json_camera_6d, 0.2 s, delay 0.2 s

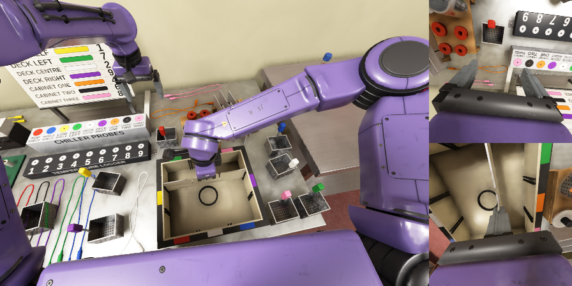R -29 100 549, 0 54 84, -19 -83 53, 2. L -233 -160 584, 0 54 84, -100 8 -5, 94. Base. Head -6 57. Camera 621, 0 -54 -84
{"right": {"position": [-0.029, 0.100, 0.549], "rotation": [-0.982, 0.156, -0.103, -0.187, -0.826, 0.532], "gripper": 0.002}, "left": {"position": [-0.233, -0.160, 0.584], "rotation": [0.100, 0.837, -0.538, -0.995, 0.084, -0.054], "gripper": 0.094}, "base": [0.000, 0.000, 0.000], "head": [-0.100, 1.000]}

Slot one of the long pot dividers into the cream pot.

{"right": {"position": [-0.029, 0.108, 0.562], "rotation": [-0.982, 0.156, -0.104, -0.188, -0.827, 0.529], "gripper": 0.000}, "left": {"position": [-0.233, -0.160, 0.584], "rotation": [0.100, 0.837, -0.538, -0.995, 0.084, -0.054], "gripper": 0.094}, "base": [0.000, 0.000, 0.000], "head": [-0.101, 0.999]}
